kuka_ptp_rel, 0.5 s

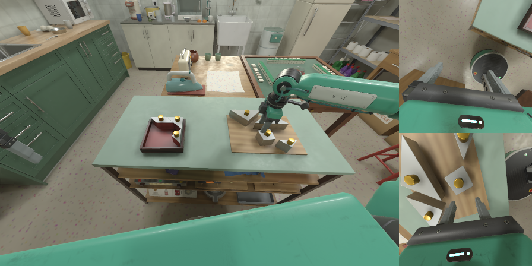R joints 107 69 -110 117 -86 83 -22, 495 -358 121, 1 1 -100, -94 35 0, 48. L joints 103 91 -79 127 -75 109 -141, 369 445 250, 0 0 -100, 0 -100 0, 110. Torso joints 548. Base. Camera 130 -12 555, 64 -10 -76, -15 -99 0

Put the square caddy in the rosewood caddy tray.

R: PTP_REL {A1 -2.01, A2 4.44, A3 -0.41, A4 -1.43, A5 -2.19, A6 -1.01, A7 -5.90}
